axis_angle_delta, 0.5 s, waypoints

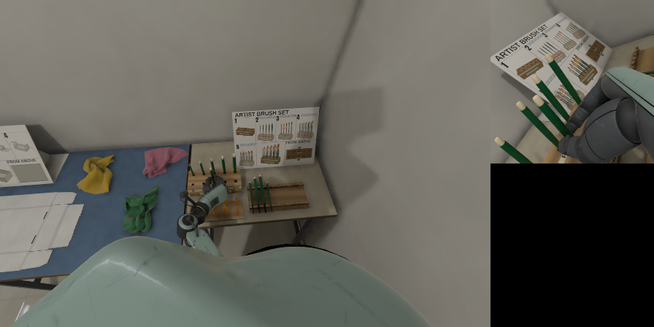R 367 466 882, 51 75 -41, 82 -57 -2, 0, tips 19 44 149, 22 68 150, 8 54 76, -13 51 67. Base. Head 40 54. Camera 86 47 1677, 45 37 -81, 64 -77 0

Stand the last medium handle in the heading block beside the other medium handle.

position: 0.0 0.0 -0.6; rotation: -0.67 0.71 0.22 0.2; thumb: 0.0 -0.1 0.0; index: 0.0 0.1 0.0; middle: 0.0 0.0 0.0; ring: 0.0 -0.1 0.1
base: 0.0 0.0 0.0
head: -0.1 0.0
